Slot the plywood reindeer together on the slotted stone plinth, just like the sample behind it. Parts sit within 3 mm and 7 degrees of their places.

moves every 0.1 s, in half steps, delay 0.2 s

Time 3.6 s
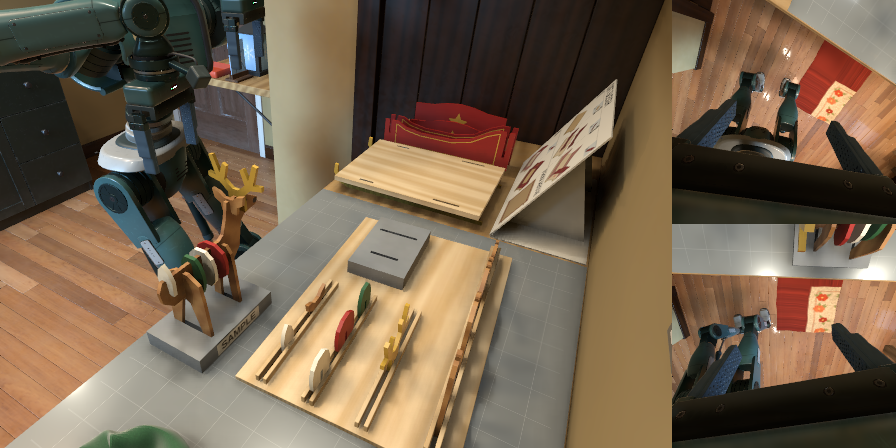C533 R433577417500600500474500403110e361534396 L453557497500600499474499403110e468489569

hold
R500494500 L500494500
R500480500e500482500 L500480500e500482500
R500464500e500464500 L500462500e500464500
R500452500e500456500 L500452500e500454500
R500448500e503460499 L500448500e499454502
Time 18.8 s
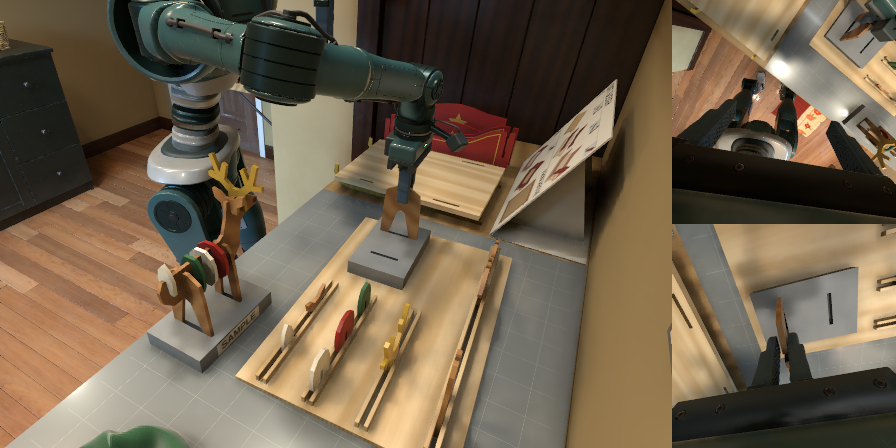C533 R535603429499600499455499411012e483529377 L495543475500600499491499400110e497475549

R501418489500516500500
R501416471500526500500
R502424452500534500500
R502446429500540500500
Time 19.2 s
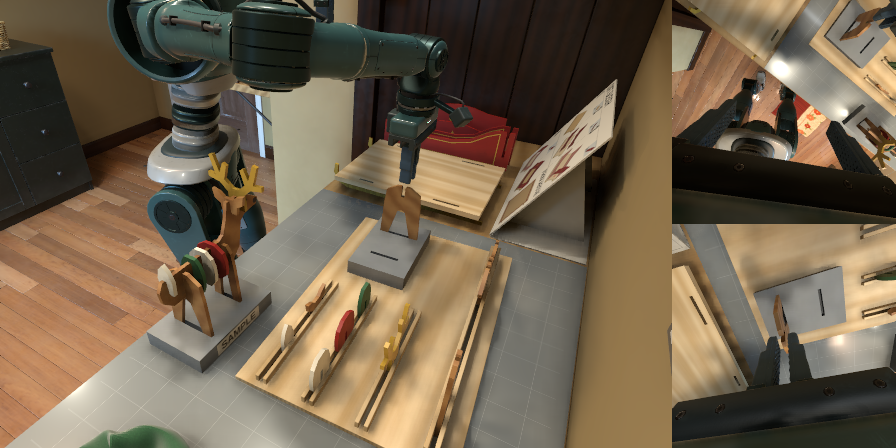C533 R535592428500600500450500413012e481524376 L495543475500600499491499400110e497475549

R502466416500540500500
R501484409499540502500e455496473
R502496407499540502500e460498477
R501506409500540500500e463506479
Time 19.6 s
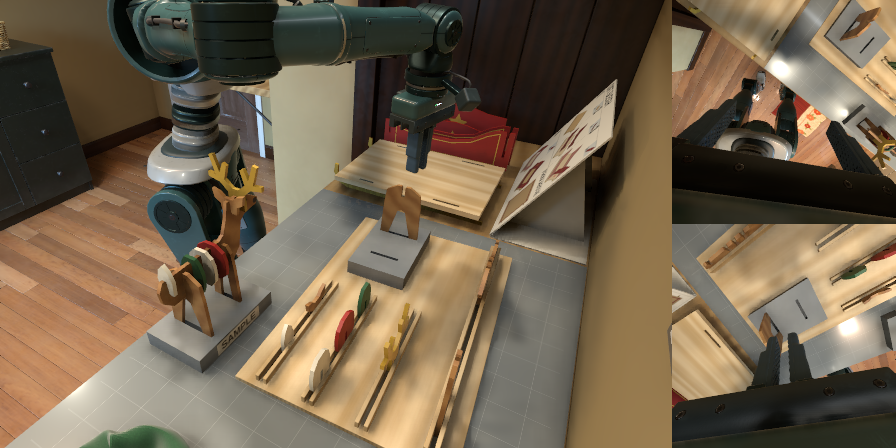C533 R535580415500600500429500429012e473521370 L495543475500600499491499400110e497475549

R501510409500540500500e464508482
R502514407500540500500
R502516407498540499514
R501516409498540499500
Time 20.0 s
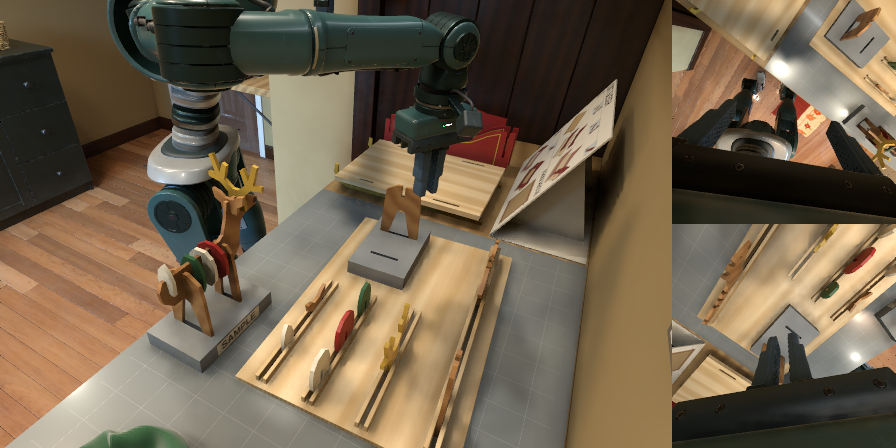C533 R535580396500600500412500453012e465522366 L495543475500600499491499400110e497475549

R501518409499538502500
R502518407499538502500
R502516407498540499500
R502516407498540499500
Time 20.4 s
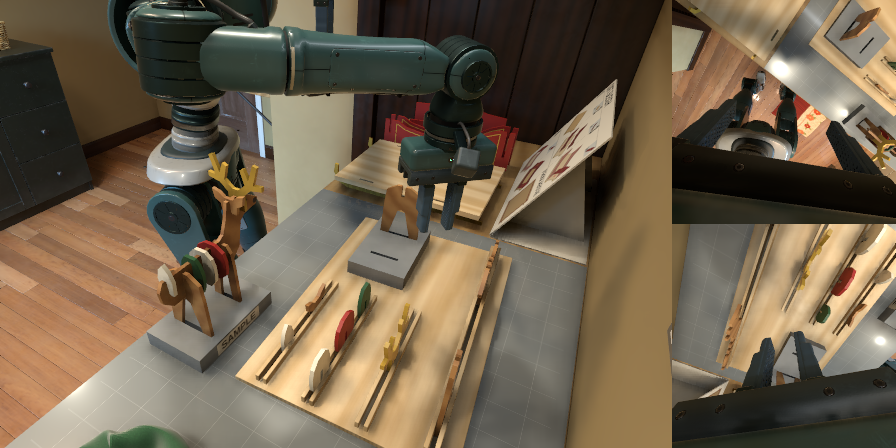C533 R535584374500600500401500483026e460524364 L495542475500600499491499400110e497475549

R502518407498540499500
R502518407500540500500e513500505
R502518407500540500500
R502520407498540499500
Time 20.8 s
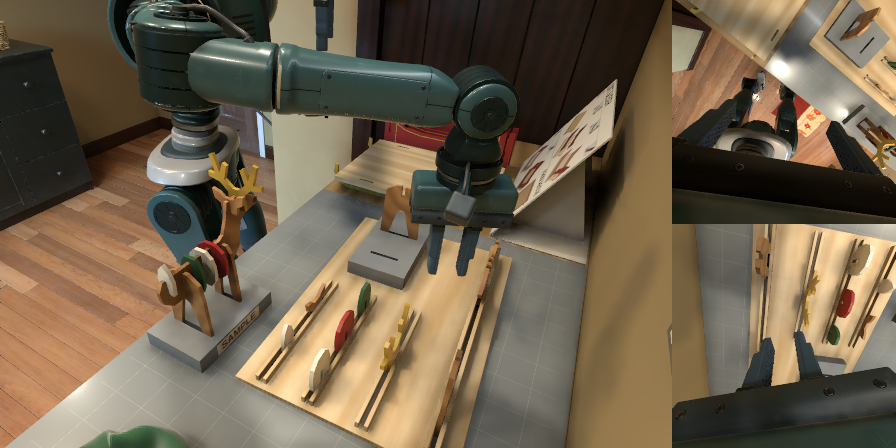C533 R535587355500600500401500512026e460526364 L495542475500600499491499400110e497475549

R500528412497538501500
R502534434497528501500
R503536459498518499500
R502526483498508499500
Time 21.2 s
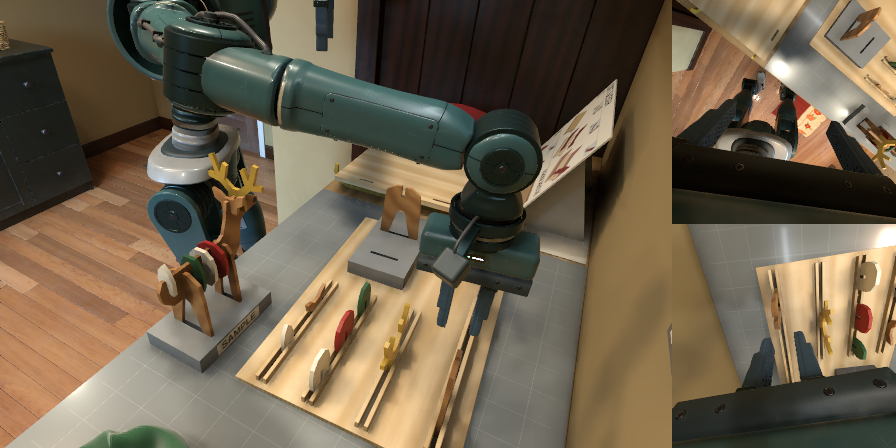C533 R535591338500600500407500537026e466528366 L495543475500600499491499400110e497475549

R499510493
hold
R500500500500500500500
hold
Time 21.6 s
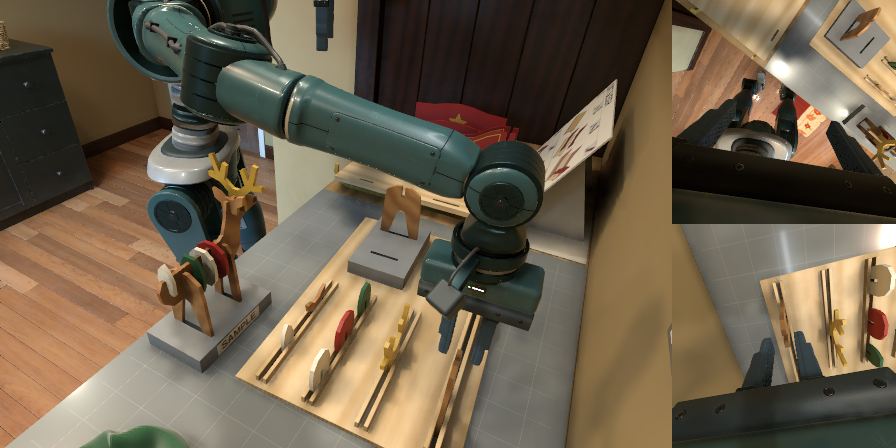C533 R536597333500600500410500544026e469531368 L495543475500600499491499400110e497475549

hold
R501516503
R501534507502502501500
R500542504
R499540502
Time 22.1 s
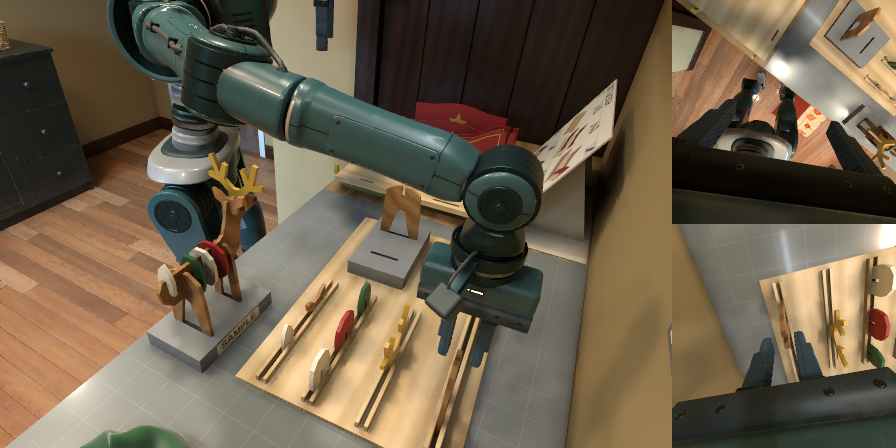C533 R536599333500600500410500545026e469531368 L495542475500600499491499400110e497475549

R500530500
R500520500
hold
hold
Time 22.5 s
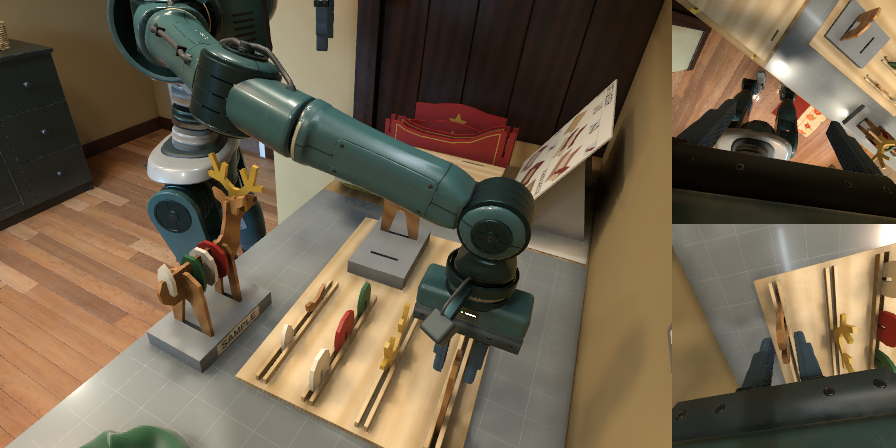C533 R536606334499600501411499545026e471535369 L495543475500600499491499400110e497475549

R500500500
R500500500500500500474
hold
hold
hold
